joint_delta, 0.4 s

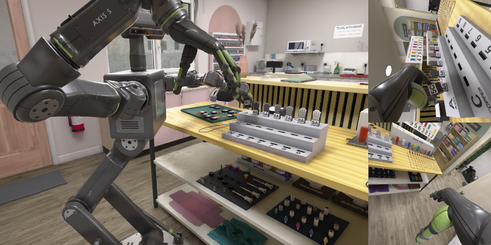R joints 54 109 -7 114 111 -93 20, 289 -424 351, 0 0 -100, 100 0 0, 96, tips 15 -12 123, 21 106 124, 4 106 125, -13 107 122, -28 104 102. L joints 84 63 -79 135 27 -85 31, 492 268 189, 49 55 -67, -85 48 -23, 15, tips 15 -26 124, 15 -67 125, 6 -45 63, -10 -43 56, -22 -42 50. Torso joints 390. Base. Camera 297 -912 421, -10 95 -28, 99 10 -2

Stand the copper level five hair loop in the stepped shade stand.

R501500499500500500500500 L472352429416429490404485t501489498i502510498m500500500r500501500l500500500 B500500500
